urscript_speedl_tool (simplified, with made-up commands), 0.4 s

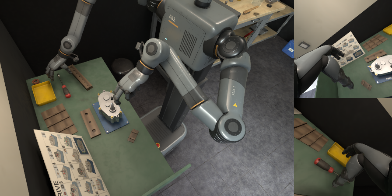R -439 852 725, -2 100 3, -85 0 -53, 92, tips 16 -8 123, 29 101 125, 6 101 125, -18 102 121. L -18 593 425, 0 100 0, 78 0 63, 90, tips 17 7 124, 28 -100 124, 6 -100 124, -13 -40 67. Base. Camera 1807, 8 82 57, 99 -10 0

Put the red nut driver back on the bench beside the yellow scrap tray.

right: speedl(in_tool([-0.012, -0.085, -0.157, 0.00, 0.00, 0.00]), a=5)
right: rq_move(0)
right: set_thumb([0.000, 0.000, 0.000])
right: set_index([-0.002, 0.005, 0.000])
right: set_middle([0.000, 0.000, 0.000])
right: set_ring([0.000, 0.000, 0.000])
left: speedl(in_tool([0.000, 0.000, 0.000, 0.00, 0.00, 0.00]), a=5)
left: rq_move(16)
left: set_thumb([0.000, 0.000, 0.000])
left: set_index([0.000, 0.000, 0.000])
left: set_middle([0.000, 0.000, 0.000])
left: set_ring([0.000, 0.000, 0.000])
set_base([0.000, 0.000, 0.000])
